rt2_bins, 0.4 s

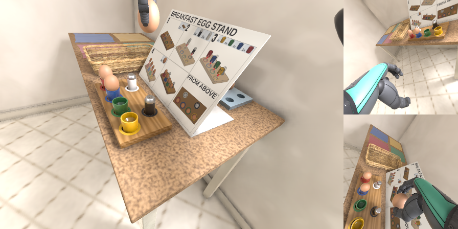R 588 -82 1071, 2 -5 -100, 96 -28 4, 37, tips 15 20 124, 24 71 125, 6 73 125, -10 43 56, -22 41 51. L 392 368 988, 1 -1 -100, -94 34 -1, 62, tips 15 -8 124, 24 -85 126, 6 -85 125, -10 -41 66, -22 -39 59. Base. Head -18 20. Camera 251 -29 1105, 70 -29 -65, -29 -95 11

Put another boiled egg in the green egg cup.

0 133 167 75 114 112 99 195 128 128 128 128 128 128 128 128 128 128 128 128 128 128 128 128 128 128 128 128 128 89 128 128 128 128 128 128 128 128 128 128 128 128 128 128 128 128 128 128 128 128
